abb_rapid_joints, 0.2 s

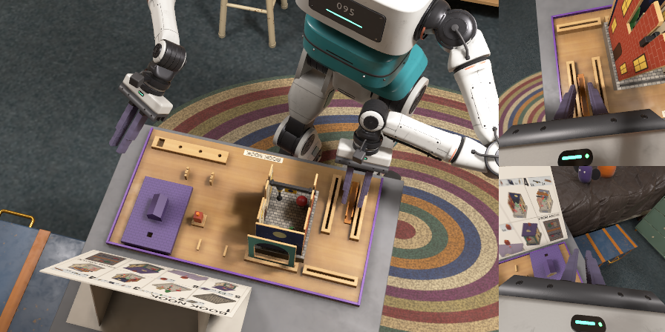R joints 78 49 -73 97 -138 72 60, 674 -296 213, 73 -13 -67, -18 -98 0, 18. L joints 55 52 -73 135 -138 100 95, 402 222 60, 39 15 -91, 35 -94 0, 30. Torso joints 339. Base. Camera 1112 441 1550, -38 -29 -88, -58 81 -2
T_ROB_R: MoveAbsJ [77.9,48.7,-73.0,96.5,-137.6,72.2,60.0], vmax, fine, tool0;
T_ROB_R: g_MoveTo 17.6;
T_ROB_L: MoveAbsJ [54.8,51.7,-72.9,134.5,-137.8,99.7,95.3], vmax, fine, tool0;
T_ROB_L: g_MoveTo 29.9;
Set_torso [339.1];
Set_base [0.0,0.0,0.0];

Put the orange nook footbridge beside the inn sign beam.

T_ROB_L: MoveAbsJ [53.0,51.2,-74.3,133.3,-140.6,98.3,95.9], vmax, fine, tool0;
